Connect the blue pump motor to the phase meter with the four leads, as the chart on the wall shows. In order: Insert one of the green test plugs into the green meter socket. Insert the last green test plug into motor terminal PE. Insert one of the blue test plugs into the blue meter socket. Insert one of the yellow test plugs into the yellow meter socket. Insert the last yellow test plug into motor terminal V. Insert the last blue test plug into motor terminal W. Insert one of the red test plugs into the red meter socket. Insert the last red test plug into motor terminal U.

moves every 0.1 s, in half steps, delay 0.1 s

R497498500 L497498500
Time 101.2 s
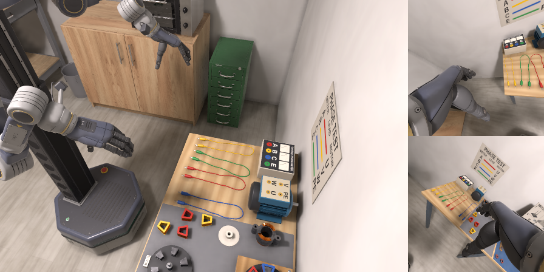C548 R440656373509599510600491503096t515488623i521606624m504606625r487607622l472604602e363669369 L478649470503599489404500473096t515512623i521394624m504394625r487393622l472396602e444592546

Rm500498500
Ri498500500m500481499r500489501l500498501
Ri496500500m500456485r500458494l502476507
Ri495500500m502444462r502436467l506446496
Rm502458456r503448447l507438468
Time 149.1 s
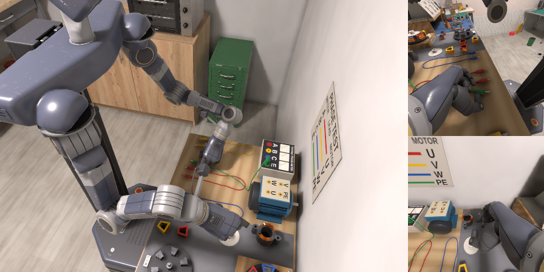C548 R529686336532582548584500446009t517530606i518564608m506544574r490541566l479539560e440702343 L502731415450587504508500600011t517472606i518435608m507457574r490460566l478461560e474698486

L500520503500498500500t501497499i501504499m500500499r500500499l501499499e492502499
L501506507500504500500t500498500i500501500m500499500r500500501l501500500
L502500512500510500500t500497499i501503499m500500499r500500499l500500499
L502500514499512498500t500500501i500498501m500500501r500500501l500500501
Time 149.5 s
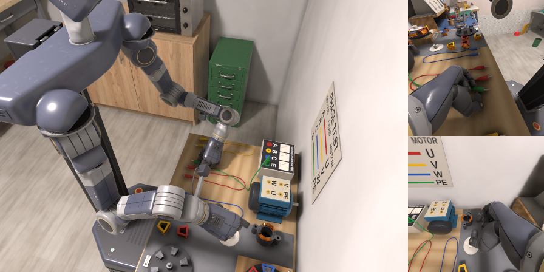C548 R529686336531582548584500446009t517530606i518564608m506544574r490541566l479539560e440702343 L503734416450587505509500600008t518470606i518437607m507456574r490460566l479461560e474698486

L502500514500510500500
L500500513500508500500i499498501
L499500508500506500500i499499500
Ll500500499
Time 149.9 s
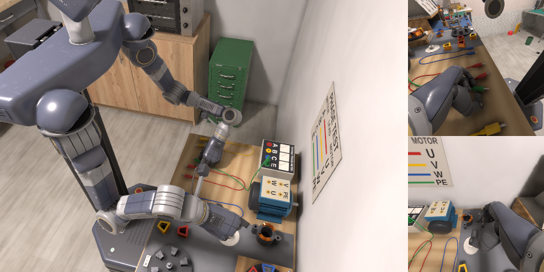C548 R529686336531582548584500446009t517530606i518564608m506544574r490541566l479539560e440702343 L503734419451587508516500599009t518470607i517435608m507457574r490460566l479461560e476697487

hold
hold
Li500501500
hold
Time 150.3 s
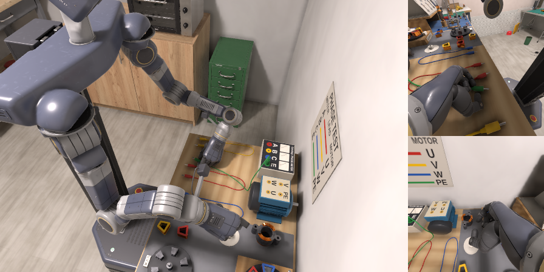C548 R529686336531582548584500446009t517530606i518564608m506544574r490541566l479539560e440702343 L503734419451587508516500599010t518470607i517435608m507457574r490460566l479461559e476697487

L498500501
hold
Li500501500
L498500501
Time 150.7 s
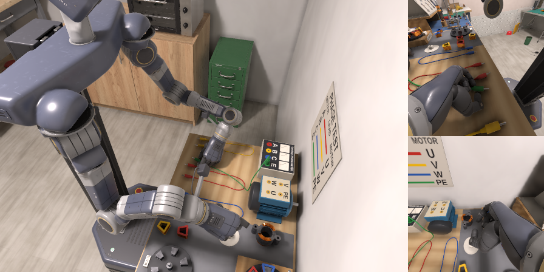C548 R529686336531582548584500446009t517530606i518564608m506544574r490541566l479539560e440702343 L503734419451587508516500599009t518470607i517435608m507457574r490460566l479461559e476697487

hold
Li500501499
L498500501
Li500501499
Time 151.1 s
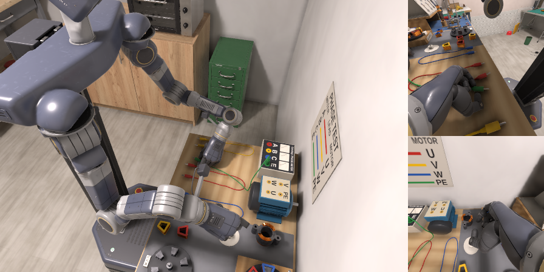C548 R529686336531582548584500446009t517530606i518564608m506544574r490541566l479539560e440702343 L503734419451587508516500599009t518470607i518436607m507457574r490460566l479461559e476697487

hold
hold
Li500501500
L498500501500504500500
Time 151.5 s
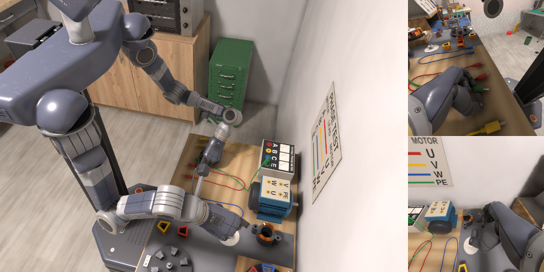C548 R529686336531582548584500446009t517530606i518564608m506544574r490541566l479539560e440702343 L503734419451587508516500599009t518470607i518436607m507457574r490460566l479461559e476697487

L497500500500516500500
L496500498500524500500
L496500498500524500500i500500501
L497502500500518500500
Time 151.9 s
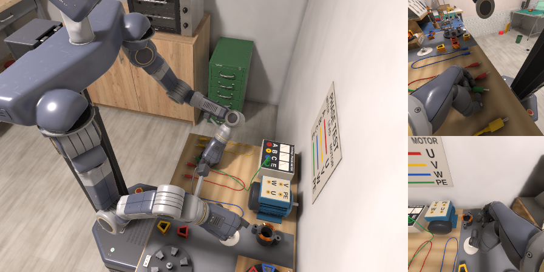C548 R529686336531582548584500446009t517530606i518564608m506544574r490541566l479539560e440702343 L503734419452586515530500595008t518470607i518437607m507457574r490460566l479461559e482695486

L498504501
L496504501
Lt499500500i499499500
hold
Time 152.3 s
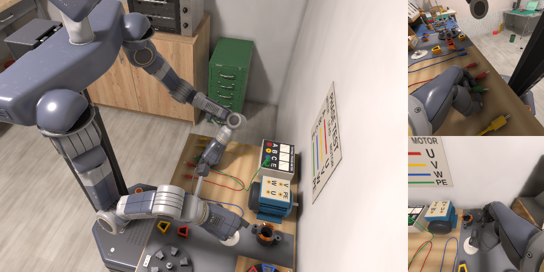C548 R529686336531582548584500446009t517530606i518564608m506544574r490541566l479539560e440702343 L503734419453587516533500594008t518470606i518437608m507457574r490460566l479461559e483694486

Lr500500499
hold
Lt499495500i500504500
hold
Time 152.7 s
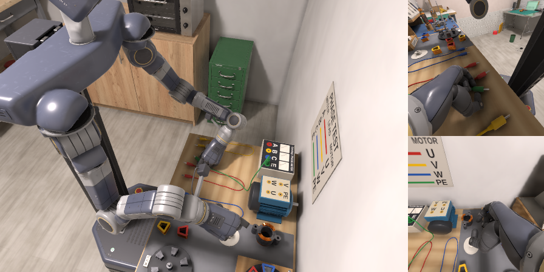C548 R529686336531582548584500446009t517530606i518564608m506544574r490541566l479539560e440702343 L503734419453587517533500594008t518470606i518436608m507457574r490460566l479461559e483694486

Li501505500
Li501505500r500500501
Lt500501499i500502499
Lt501492496i502509495m500500498r500500498l500500499
